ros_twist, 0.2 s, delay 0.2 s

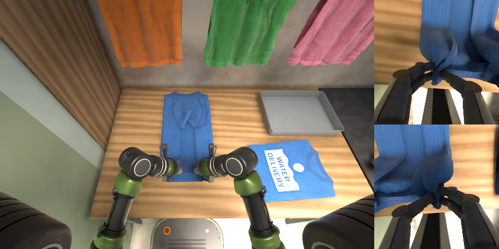R 323 -77 160, 18 0 -98, 0 -100 0, 2, tips 0 -9 142, 12 9 144, -12 9 145. L 323 71 160, 18 0 -98, 0 -100 0, 4, tips 0 10 142, 12 -11 145, -12 -11 145. Base. Head 0 57. Camera 101 0 860, 54 0 -84, 0 -100 0

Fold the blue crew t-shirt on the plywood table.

right_twist: {linear: {x: 0.112, y: 0.005, z: 0.073}, angular: {x: -0.04, y: -0.13, z: 0.01}}
right_gripper: {position: 0.000}
right_thumb: {thumb_x: 0.000, thumb_y: 0.000, thumb_z: 0.000}
right_index: {index_x: 0.000, index_y: 0.000, index_z: 0.000}
right_middle: {middle_x: 0.000, middle_y: 0.000, middle_z: 0.000}
left_twist: {linear: {x: 0.110, y: 0.001, z: 0.071}, angular: {x: 0.04, y: -0.12, z: 0.00}}
left_gripper: {position: 0.000}
left_thumb: {thumb_x: 0.000, thumb_y: 0.000, thumb_z: 0.000}
left_index: {index_x: 0.000, index_y: 0.000, index_z: 0.000}
left_middle: {middle_x: 0.000, middle_y: 0.000, middle_z: 0.000}
cmd_vel: {linear: {x: 0.000, y: 0.000}, angular: {z: 0.00}}
head: {pan: 0.00, tilt: 0.00}
